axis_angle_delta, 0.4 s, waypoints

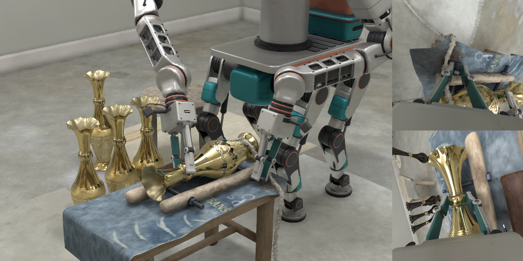R 651 210 370, 33 55 -77, -3 -81 -59, 49. L 456 308 327, 39 0 -92, 92 1 39, 21. Camera 1667 1411 1152, -61 -69 -39, -75 66 0

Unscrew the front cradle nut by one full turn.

right position: 0.0 0.0 0.0; rotation: -0.90 -0.43 0.01 0.1; gripper: 3.6
left position: 0.2 0.0 -0.1; rotation: -0.01 1.00 0.00 12.7; gripper: 1.0
